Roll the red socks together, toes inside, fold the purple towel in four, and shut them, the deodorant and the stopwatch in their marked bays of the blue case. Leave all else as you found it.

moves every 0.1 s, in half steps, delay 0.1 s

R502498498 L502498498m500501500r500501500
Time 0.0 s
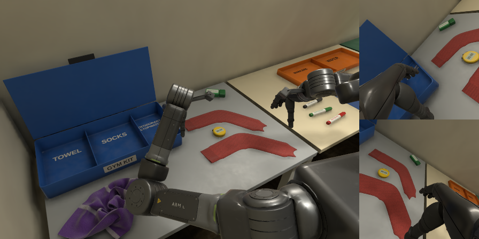C540 R592650430500600500477500597096t515488623i521606624m504606625r487607622l472604602e676617414 L495657427500600500523500403096t515512623i521394624m504394625r487393622l472396602e475653345

L513498505500510500500t500494501i500506501m500506500r500506500l500504502
L530498516500524500500t500489501i500511501m500512500r500512500l500509504
L544498526500534500500t500489501i500512501m500512500r500512500
L548498527500536500500t500494500i500505500m500505500r500505500l500504502
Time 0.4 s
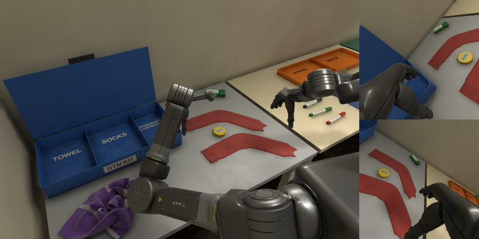C540 R592650430500600500477500597096t515488623i521606624m504606625r487607622l472604602e676617414 L499657430500600500512500401085t515504624i521404626m504403625r488402622l472402605e475654346

L548500525500538500500t500499500i500499500r500504500l500503502
L546500525502538500500t500493501i500503500m500502500
L546500525502538500500t500498500i500502500m500503500r500502500
L546500525502538500500t500495500m500501500
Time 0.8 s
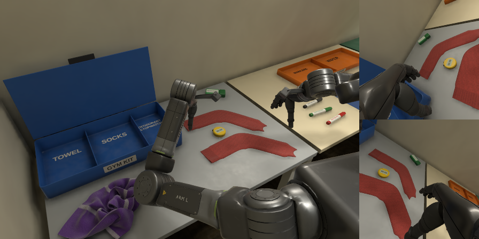C540 R592650430500600500477500597096t515488623i521606624m504606625r487607622l472604602e676617414 L508658436500600500486500401075t515497625i521408626m504407625r488408622l472406607e479654352

L548498525500538500500t500489500i500504500m500503500
L548498525500536500500t500501500i500501500m500501500
L548498525500536500500
L546500525502536500500i500498500
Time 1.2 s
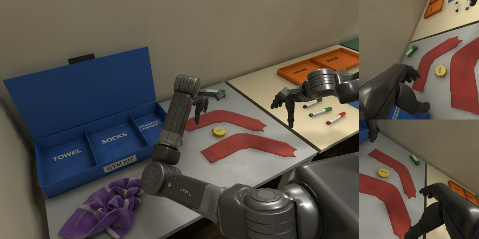C540 R592650430500600500477500597096t515488623i521606624m504606625r487607622l472604602e676617414 L518658441500600499460500408068t515493625i521410626m504409625r488408622l472406608e484653359

L546500527502538500500
L546500525500538500500
L546500525500538500500
L546500525500536500500
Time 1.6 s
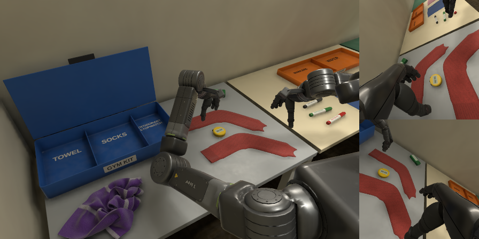C540 R592650430500600500477500597096t515488623i521606624m504606625r487607622l472604602e676617414 L527658447500600499437500423073t515497625i521409626m504409625r488408622l472406608e490651366

L546502525502536500500
L546504525502536500500
L544520524500536500500
L539542521500532500500
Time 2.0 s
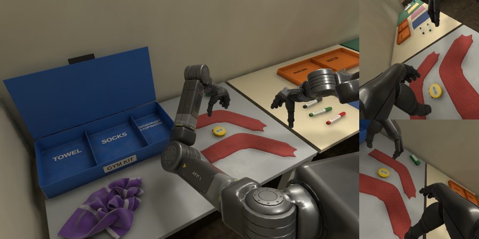C540 R592650430500600500477500597096t515488623i521606624m504606625r487607622l472604602e676617414 L537660453500600500419500442073t515497625i521409626m504409625r488408622l472406608e497648374

L525566513500522500500
L511580506
L502566500
hold
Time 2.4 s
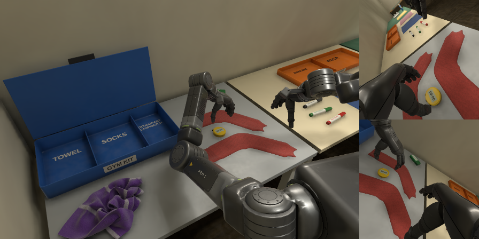C540 R593650430500600500477500597096t515488623i521606624m504606625r487607622l472604602e676617414 L541674455500600499412500453073t515497625i521409626m504409625r488408622l472406608e503650377

L499502496
hold
L500498498
L500504500
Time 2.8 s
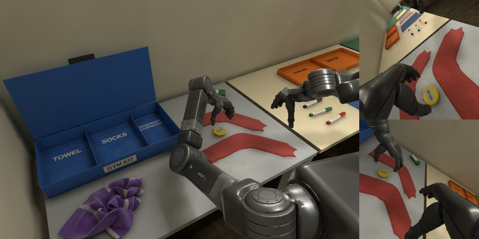C540 R593650430500600500477500597096t515488623i521606624m504606625r487607622l472604602e676617414 L541676455500600500412500453073t515497625i521409626m504409625r488408622l472406608e503653376

L498530498
L497554496
L497560496
L500552498
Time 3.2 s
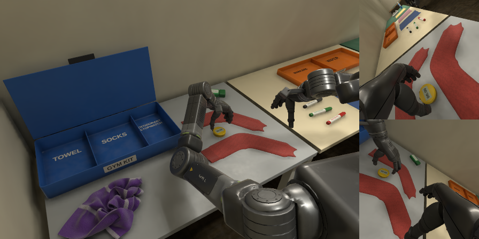C540 R593650430500600500477500597096t515488623i521606624m504606625r487607622l472604602e676617414 L541683455500600499412500453073t515497625i521409626m504409625r488408622l472406608e504655374

L500548498
L500542498
L500524498
hold
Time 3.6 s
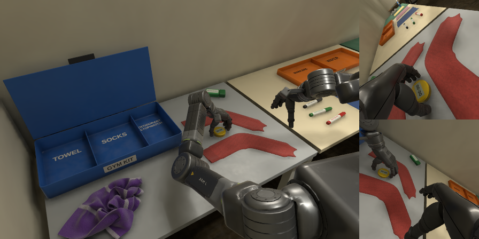C540 R593650430500600500477500597096t515488623i521606624m504606625r487607622l472604602e676617414 L541693455500600499412500453073t515497625i521409626m504409625r488408622l472406608e505660373

hold
Lt500498500i500502500m500503500r500503500l501503501
Lt500493500i500508500m500509500r500509500l501508502
Lt500489500i500511500m500512500r500512500l500511501
Lt500490500i500511500m500512500r500512500l500512500
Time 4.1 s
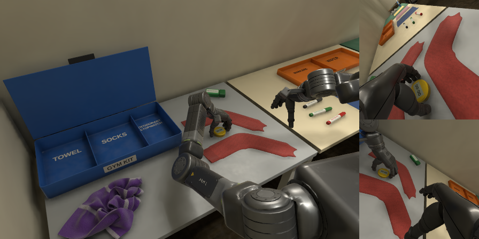C540 R593650430500600500477500597096t515488623i521606624m504606625r487607622l472604602e676617414 L541693455500600500412500453067t515495625i521412626m504413625r488412622l473410609e505660372

Lt500491500i500511500m500512500r500512500l500510500
Lt500502500i500508500m500501500r500507500l500505500
Lt500492499i500501499m500501499r500502500l500501500
Lt501481498i500504499m500502499
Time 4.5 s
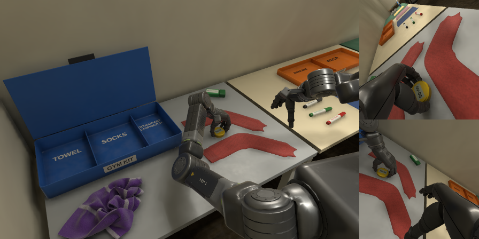C540 R593650430500600500477500597096t515488623i521606624m504606625r487607622l472604602e676617414 L541693455500600500412500453052t515490625i521424626m504422626r488427622l473424609e505660372

Lt501474496i500507499m500505499
Lt501478496i499510498m500507498r500499500
Lt500477496i499515498m500512498r500504499l500504500
hold
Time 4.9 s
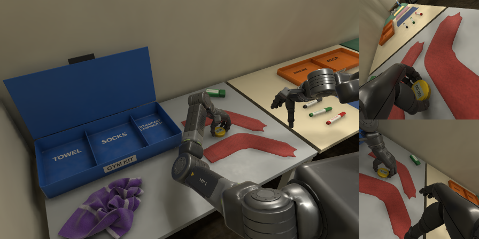C540 R593650430500600500477500597096t515488623i521606624m504606625r487607622l472604602e676617414 L540693455500600500412500453050t516485624i521421626m504419626r488425622l473423609e505660372

hold
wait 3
L502496498
L502494498
hold
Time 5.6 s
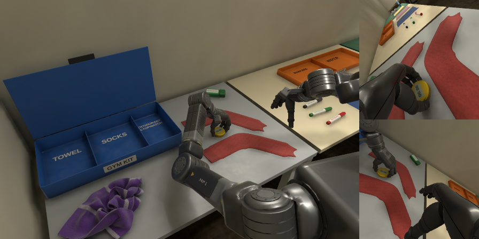C540 R593650430500600500477500597096t515488623i521606624m504606625r487607622l472604602e676617414 L541693455500600500412500452050t516487625i521423626m503421626r487427621l473427609e505660372

hold
hold
L500456498
L500416498
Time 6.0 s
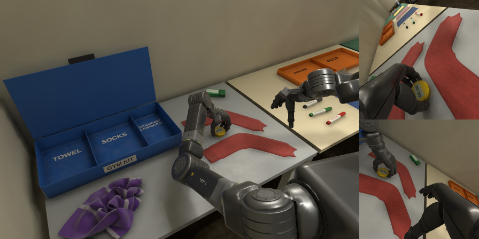C540 R593650430500600500477500597096t515488623i521606624m504606625r487607622l472604602e676617414 L541693455500600499412500453050t516487625i521423626m503421626r487427621l473427609e505660372

L497388496
L489396494500498500500t499476495i500510498m502511497
L460410492500490500500
L428432488500482500500
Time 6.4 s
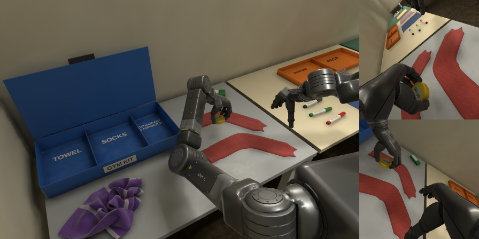C540 R593650430500600500477500597096t515488623i521606624m504606625r487607622l472604602e676617414 L539672455500600500413500451046t516485624i521427625m504421626r487427621l473427609e503652375

L401462483500478500500e445480472
L390484481500476500500
L386496480500474500500
L388498480500474500500
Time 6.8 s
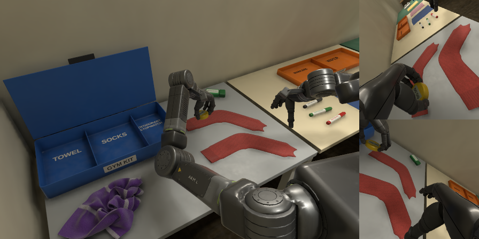C540 R592650430500600500477500597096t515488623i521606624m504606625r487607622l472604602e676617414 L519665452500600500422500438045t516484624i521427625m504421626r487427621l473427609e493648370

L388498482500474500500
L386498482500474500500
L386498480500474502500
L388502482500474502500
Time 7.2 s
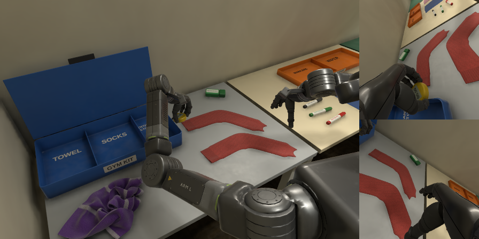C540 R592650430500600500477500597096t515488623i521606624m504606625r487607622l472604602e676617414 L495665448501600500434500424045t516484624i522427625m504421626r487427621l473427609e484648362

L403520483500478500500
L422544485500482500500
L453564491500488502500
L481574496
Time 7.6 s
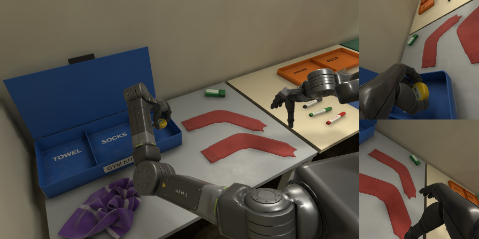C540 R592650430500600500477500597096t515488623i521606624m504606625r487607622l472604602e676617414 L476672445501600500446501416045t516484624i522427625m504421626r487427621l473427609e479647356

L500576498
L502570500
L502554500500500500500
L504542499
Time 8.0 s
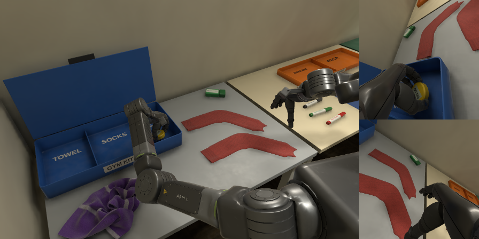C540 R592650430500600500477500597096t515488623i521606624m504606625r487607622l472604602e676617414 L475687445500600500447500415045t516484624i522427625m504421626r487427621l473427609e480653354

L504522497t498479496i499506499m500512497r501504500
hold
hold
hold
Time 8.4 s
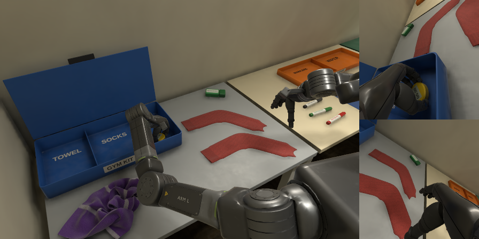C540 R592650429500600500477500597096t515488623i521606624m504606625r487607622l472604602e676617414 L475691445500600501447501415045t515485624i521427625m504421626r487427621l473427609e481656353

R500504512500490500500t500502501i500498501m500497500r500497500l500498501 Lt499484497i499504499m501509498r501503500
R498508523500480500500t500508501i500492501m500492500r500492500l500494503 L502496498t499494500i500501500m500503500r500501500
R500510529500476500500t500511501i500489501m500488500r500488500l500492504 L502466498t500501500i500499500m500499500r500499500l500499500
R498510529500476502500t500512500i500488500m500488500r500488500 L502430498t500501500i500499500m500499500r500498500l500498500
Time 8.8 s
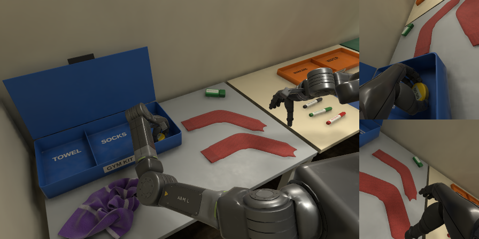C540 R592651433501600500469501595092t515494624i521599626m504601625r488601622l472600604e677618414 L475691445500600500447500415047t515486624i521427625m504420626r487427621l473427609e481656353

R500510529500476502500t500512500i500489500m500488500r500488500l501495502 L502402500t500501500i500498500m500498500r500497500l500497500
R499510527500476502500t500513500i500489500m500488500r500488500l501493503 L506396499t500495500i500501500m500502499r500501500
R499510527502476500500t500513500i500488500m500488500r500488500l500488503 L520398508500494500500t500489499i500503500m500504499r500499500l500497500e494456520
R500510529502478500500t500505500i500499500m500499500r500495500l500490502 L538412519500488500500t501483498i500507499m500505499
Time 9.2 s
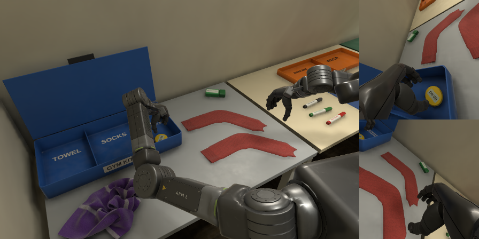C540 R591654439500600499453500588060t515509624i521584626m504585625r488585622l473592608e681621412 L475672445500600500448500415046t515484624i521426625m504420626r487425621l472424609e479649355

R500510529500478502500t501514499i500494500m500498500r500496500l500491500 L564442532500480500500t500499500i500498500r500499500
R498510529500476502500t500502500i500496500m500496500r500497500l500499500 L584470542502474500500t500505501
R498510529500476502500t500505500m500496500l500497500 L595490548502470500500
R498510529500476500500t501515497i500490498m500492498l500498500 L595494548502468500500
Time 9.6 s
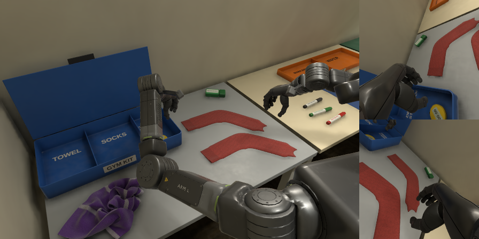C540 R591657445500600500439500579045t516519624i521578626m504580625r488579622l472582609e682624412 L489662453500600501461501408040t515480624i521426625m504424625r487424621l472422609e481646360

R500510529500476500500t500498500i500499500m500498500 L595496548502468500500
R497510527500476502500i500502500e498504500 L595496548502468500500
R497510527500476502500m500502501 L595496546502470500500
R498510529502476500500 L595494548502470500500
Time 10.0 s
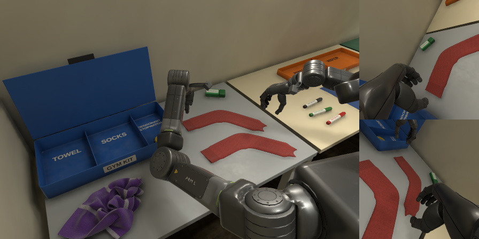C540 R590659451500600499426500567043t515519624i521576625m504577625r488578622l473580609e682625412 L508662463500600501483501401041t515481625i521425625m504424625r487424621l472422609e489647368

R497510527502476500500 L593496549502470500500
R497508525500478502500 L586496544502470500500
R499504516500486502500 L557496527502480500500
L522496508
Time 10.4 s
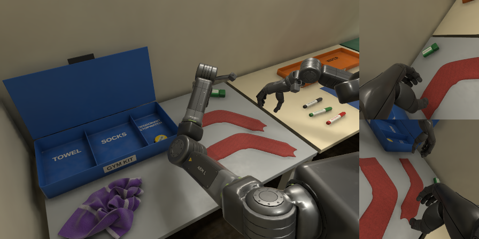C540 R589662457500600500416500554045t515517624i521577625m504577625r488578622l473580609e680627412 L526661473500600502504502400041t515481625i521425625m504424625r487424621l472422609e502646378

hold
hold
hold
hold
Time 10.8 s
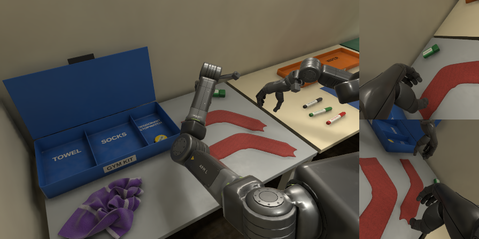C540 R589661458499600500416499554045t515517624i521577625m504577625r488578622l473580609e680627412 L527661473500600503505503400041t515481625i521425625m504424625r487424621l472422609e505646379

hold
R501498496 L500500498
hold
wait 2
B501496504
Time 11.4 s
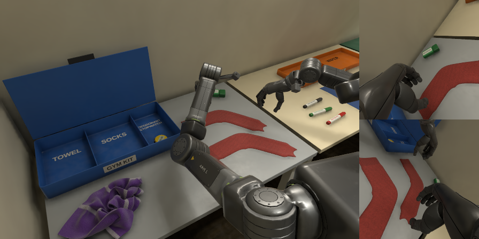C540 R589662457499600500416499554045t515517624i521577625m504577625r488578622l473580609e680627412 L527662473500600503505503400041t515481625i521425625m504424625r487424621l472422609e505646379

B503486515
B507471531
B510457546
B513448554
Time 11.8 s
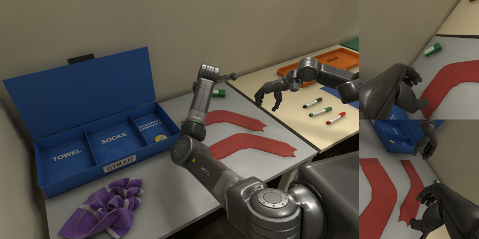C540 R587661459500600500413500550045t515517624i521577625m504577625r488578622l473580609e681627418 L524662472500600503509503400041t515481625i521425625m504424625r487424621l472422609e507646378

B514445556
R500496498 B513449553
B510457546
B507470533
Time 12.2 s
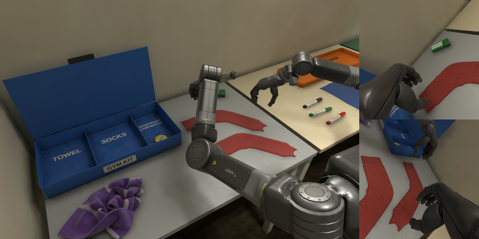C540 R585662467499600500407499536045t515517624i521577625m504577625r488578622l473580609e683627441 L521662470499600502525503403041t515481625i521425625m504424625r487424621l472422609e517646374

B504486516
hold
hold
hold
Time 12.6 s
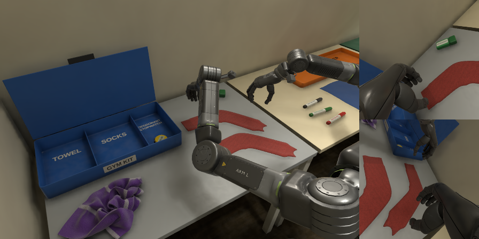C540 R583662470499600500405499530045t515517624i521577625m504577625r488578622l473580609e681627449 L518662469499600503531503405041t515481625i521425625m504424625r487424621l472422609e520646372

R504498501500500500500
hold
hold
hold
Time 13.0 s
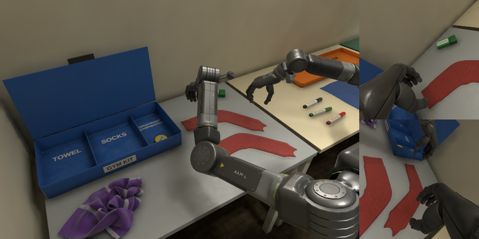C540 R582661469500600500405500530045t515517624i521577625m504577625r488578622l473580609e681627449 L518662469499600503531503405041t515481625i521425625m504424625r487424621l472422609e520646372

hold
R500538498 L500538498
R500578498 L500578498
R502604500 L500602500
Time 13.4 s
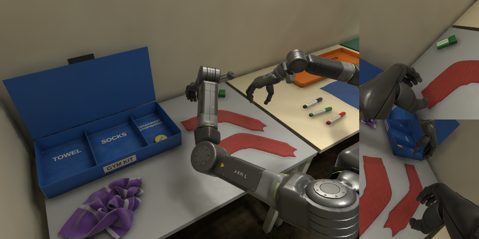C540 R582663469499600500405499530046t515517624i521577625m504577625r488578622l473580609e682628449 L518664469499600503531503405041t515481625i521425625m504424625r487424621l472422609e521647372

R500598500 L500594500
R502586498 L500584498
R500572498e497528495 L500572498
R500556498 L500558498
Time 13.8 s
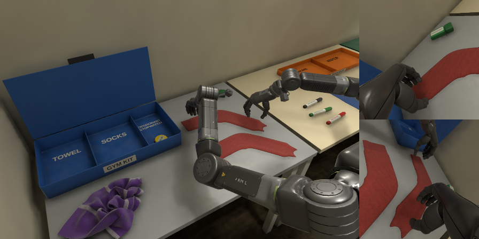C540 R582684470500600500405500530046t515517624i521577625m504577625r488578622l473580609e682638447 L518684469499600502531502405041t515481625i521425625m504424625r487424621l472422609e523657368

R500548498 L502550498
R502528498 L502528498
R502510498
R502500498
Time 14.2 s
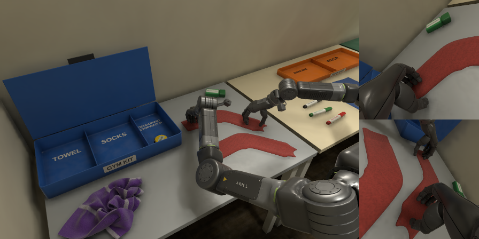C540 R582694470499600500405500530045t515517624i521577625m504577625r488578622l473580609e682642447 L518694469499600503531503405042t515481625i521425625m504424625r487424621l472422609e524661367

L500500498
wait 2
R500502498t499499500 L500502498
R500506498 L500506498t499501499
hold
R502506498500500498500i500501501
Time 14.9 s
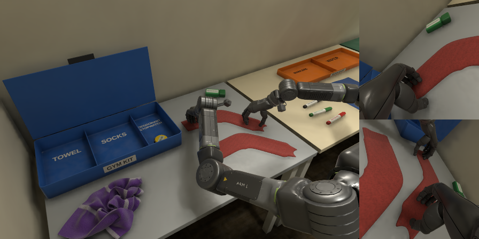C540 R582694470499600500405499530046t515516624i521577625m504577625r488578622l473580609e682642446 L518694469499600503531503405042t515482624i521425625m504424625r487424621l472422609e524661367

Rt500500501 L500506498t500501500
Lm500501501
Lt500500501i500499501
Ri500502500m500501500
R500506498t500503499i500498499m500499500r500495500l500495500 L500506498t500496501i500504500m500505500r500505500l500505500
R498504500t500507499i500495499m500498500r500493500l500493500 L498506500i500506500
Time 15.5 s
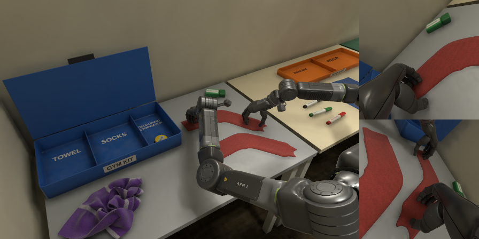C540 R582694469500600500405500530045t515517625i521577626m504577625r488578622l473579609e682642446 L518694469499600503531503405041t515482624i521425626m504425626r487424621l472423609e524661367

Rt501515497i500491498m500496499 L496504503t500495500i500506500m500505500r500505500l500505500
R496502501t502524495i500487498m500494499r500497500 L497506505t500493500i500505500m500505500r500505500l500505500
Rt503527492i500485497m500492499r500497500l500497500 L497506505i500506500m500505500r500505500l500505500
R496500499t502521493i500487497m500492499r500496500l500496500 L496506503t500493500i500506500m500505500r500505500l500505500
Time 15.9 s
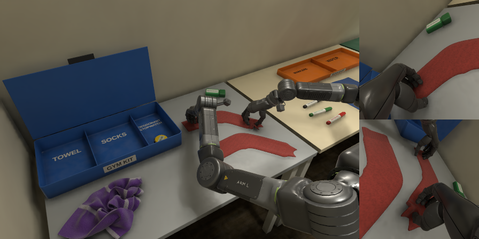C540 R581694470500600500405500530018t516536621i521566624m504571624r488571622l472573609e681642447 L518694470499600503530503405032t514480625i521433625m504432625r487432621l472430609e525660368

R496500501i500490498m500492499r500494500l500494500 L496506503t500493499i500506500m500505500r500505500l500505500
Rt500505499r500493500l500494500 L497506505t500492499i500506500m500505500r500505500l500505500
R496498501t500506498i499492498m500496500l500494500 L497506505t500493500i500506500m500505500r500505500l500505500
R494498499t500505498i499492498m500497500r500495500l500495500 L498504502502500500500t500495500i500506500m500505500r500505500l500505500
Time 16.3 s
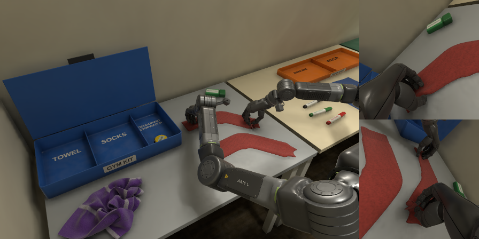C540 R581694470500600500405500530001t517545619i521560623m504563623r488563622l472566609e680642447 L517694472499600503530503405018t515473624i521441626m504439625r487438621l472436609e525659369

R494500499t501510496i499490497m500496499 L498504502t500495500i500506500m500505500r500505500l500506500
R494500499r500497500l500498500 L498504502t501493500i500506500m500505500r500505500l500506500
R496500501t501513494i500488496m500496499r500498500l500498500 Li500506499m500505500r500505500l500506500
R496500501t501514494i500487496r500498500l500498500 Lt500493499i500506498m500505500r500505500l501506500
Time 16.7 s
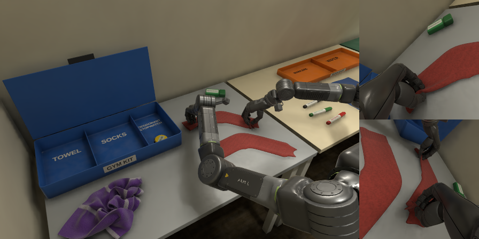C540 R579694470500600500405500530000t517545619i520560624m504560623r488559622l472561609e679642447 L517694473499600504530504405006t515467625i521447626m504445625r487444622l472443609e526659370

R496500501i500486496m500496500 Lt500492499m500505500r500505500l501506500
R494500501t502515493i500486495m500496499r500498500l500498500 Lt500492499i500504499m500505500r500505500l500505500
Rt502516493i499485495m501495499r500498500l500498500 Lt500496499i500502500m500503500r500505500
R496502499t501517492r500498500l500498500 L498506498t501484495i499506498m500504498
